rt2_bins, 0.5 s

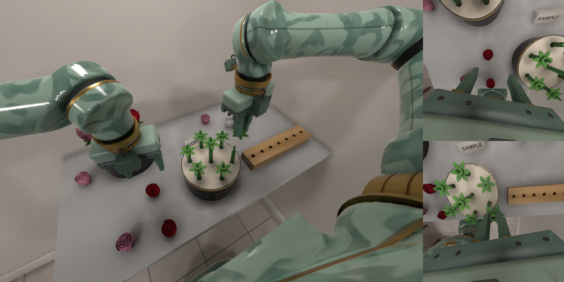R 380 -246 217, 1 1 -100, 16 -99 -1, 16. L 408 9 180, 8 -2 -100, -21 -98 0, 64. Base. Camera 160 -37 508, 57 -31 -76, -48 -88 0

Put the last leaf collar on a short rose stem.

0 124 138 125 128 128 130 225 173 204 105 125 114 128 106 128 128 128
